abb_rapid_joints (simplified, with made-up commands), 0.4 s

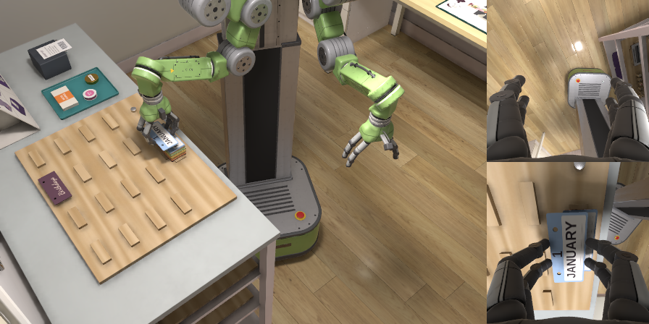R joints 67 -64 70 106 122 145 -61, 161 -385 94, 1 -1 -100, -44 90 -1, 54, tips 18 -35 147, 18 35 147, -18 35 147, -18 -35 146. L joints 7 -42 81 74 59 -147 143, 394 235 99, 0 0 -100, 0 -100 0, 126, tips 18 74 147, 18 -74 147, -18 -74 147, -18 74 147. Torso joints 714. Base. Camera 1338 -324 1285, -64 11 -76, 20 98 -2
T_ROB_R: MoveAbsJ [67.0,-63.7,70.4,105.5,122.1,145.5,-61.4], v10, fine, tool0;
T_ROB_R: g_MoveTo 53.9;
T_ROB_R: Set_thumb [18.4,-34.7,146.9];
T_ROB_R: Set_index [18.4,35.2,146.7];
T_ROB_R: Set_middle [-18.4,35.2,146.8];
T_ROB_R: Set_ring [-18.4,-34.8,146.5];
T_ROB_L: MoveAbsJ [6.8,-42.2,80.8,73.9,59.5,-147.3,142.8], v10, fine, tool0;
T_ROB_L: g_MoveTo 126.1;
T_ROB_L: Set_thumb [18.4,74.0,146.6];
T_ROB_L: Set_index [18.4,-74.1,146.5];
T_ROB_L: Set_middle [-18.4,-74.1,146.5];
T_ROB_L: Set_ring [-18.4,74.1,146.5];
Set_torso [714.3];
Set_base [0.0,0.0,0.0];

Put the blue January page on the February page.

T_ROB_R: MoveAbsJ [67.4,-66.0,66.8,111.6,120.5,147.2,-63.6], v80, fine, tool0;
T_ROB_R: g_MoveTo 39.4;
T_ROB_R: Set_thumb [18.4,-33.3,146.8];
T_ROB_R: Set_index [18.4,32.2,146.5];
T_ROB_R: Set_middle [-18.4,32.1,146.5];
T_ROB_R: Set_ring [-18.4,-31.7,146.7];
T_ROB_L: MoveAbsJ [6.8,-43.9,84.0,71.7,58.5,-146.0,141.7], v40, fine, tool0;
Set_torso [710.4];
Set_base [0.1,0.1,0.0];
